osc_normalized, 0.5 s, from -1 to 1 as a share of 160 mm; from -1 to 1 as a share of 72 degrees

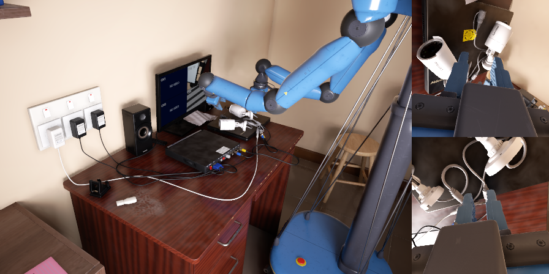R 510 -103 107, 5 2 -100, -11 -99 -2, 20. L 636 36 152, 7 -71 -71, 7 -70 71, 35. Base. Camera -55 1230 708, 48 -74 -48, -83 -56 3

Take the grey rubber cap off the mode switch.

[0.580, 0.155, 0.065, -0.003, 0.013, 0.032, 0.10, 0.000, 0.004, 0.000, 0.000, 0.000, 0.000, 0.27, 0.000, 0.000, 0.000]
